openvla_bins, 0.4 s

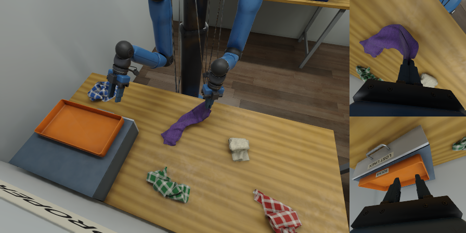R -288 -92 818, -34 85 41, 80 49 -35, 40. L 175 -57 898, -8 69 72, 98 -7 18, 5. Base. Camera 885, -4 -54 -84

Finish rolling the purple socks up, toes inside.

128 128 128 128 128 128 109 156 140 152 144 140 124 13 128 128 128
